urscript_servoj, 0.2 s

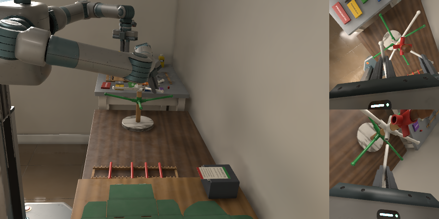R joints 78 -4 -90 85 59 -67 -36, 615 258 273, 31 39 -87, 70 52 49, 11. L joints 104 76 -97 125 98 -92 115, 447 409 387, -1 -4 -100, 91 -41 1, 11. Torso joints 799. Base. Camera 439 -1296 803, 14 92 -38, 99 -12 8
servoj([1.3633, -0.0625, -1.5637, 1.4755, 1.0252, -1.1610, -0.6335]) # right
rq_move(234) # right
servoj([1.8187, 1.3304, -1.6937, 2.1846, 1.7172, -1.6108, 2.0050]) # left
rq_move(234) # left
set_torso([0.799])
set_base([0.000, 0.000, 0.0000])

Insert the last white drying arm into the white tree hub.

servoj([1.3387, -0.0882, -1.5759, 1.4510, 0.9965, -1.1434, -0.6221]) # right
rq_move(255) # right
servoj([1.8579, 1.4179, -1.6558, 2.0664, 1.7157, -1.7178, 2.1832]) # left
rq_move(255) # left
set_base([0.000, 0.000, -0.0002])
